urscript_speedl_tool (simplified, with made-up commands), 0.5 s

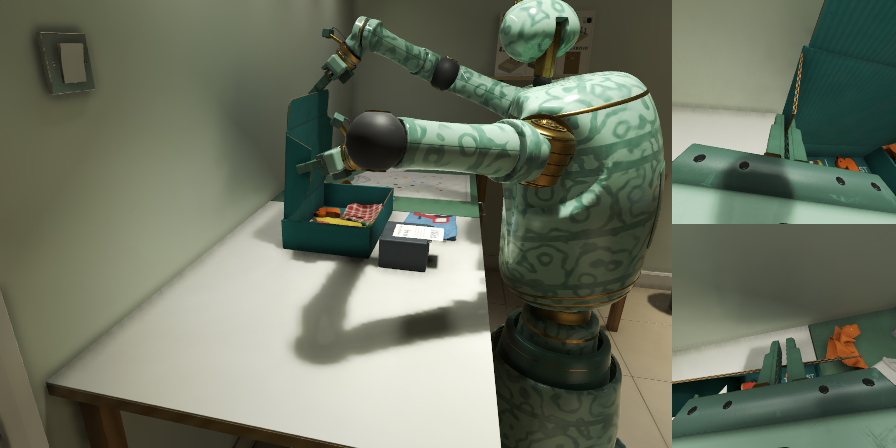R -60 120 1312, -68 71 19, 24 -2 97, 8. L -79 269 1050, -86 32 40, 43 1 90, 2. Base. Camera 1266, 0 37 93, 100 0 0

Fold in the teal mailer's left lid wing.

right: speedl(in_tool([0.000, 0.000, 0.000, 0.00, 0.00, 0.00]), a=5)
right: rq_move(233)
left: speedl(in_tool([0.005, 0.012, 0.003, 0.23, -0.01, -0.11]), a=5)
left: rq_move(255)
set_base([0.000, 0.000, 0.000])
